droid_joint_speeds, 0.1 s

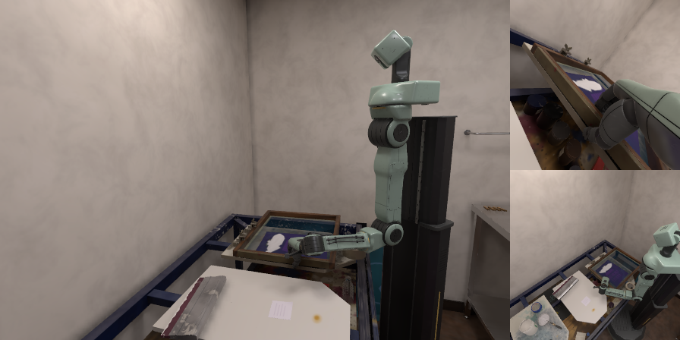R joints 8 -8 105 -59 -102 89, 364 -238 17, -11 -35 -93, -27 -89 36, 27, tips 23 32 149, 27 79 150, 5 77 148, -16 76 145. Torso joints 795. Camera 1008 742 671, -42 -89 -19, -90 44 -4

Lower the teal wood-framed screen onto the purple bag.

[-0.01, 0.01, -0.04, 0.01, 0.01, 0.02, 0.76, 0.000, 0.000, 0.000, -0.002, 0.015, -0.009, 0.002, 0.010, 0.001, 0.000, 0.000, 0.000, 0.000]
